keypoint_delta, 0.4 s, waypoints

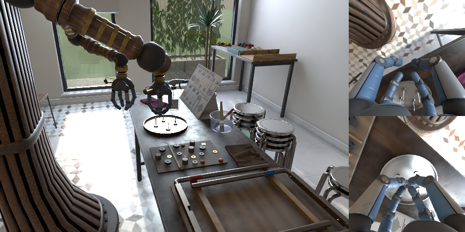R -77 568 1350, 0 100 -1, -10 1 99, 17, tips 0 -19 178, 18 0 178, 0 18 178, -18 0 178. L -297 576 1454, 0 100 0, -50 0 87, 40, tips 0 30 179, 30 0 179, 0 -30 179, -30 0 179. Base. Camera 685, 0 40 92, 100 -1 0

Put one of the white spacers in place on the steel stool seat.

R473517530498501516501500487t500507497i488501494m500490495r511500495 L500500500t500500500i500500500m500500500r500500500 B500500500
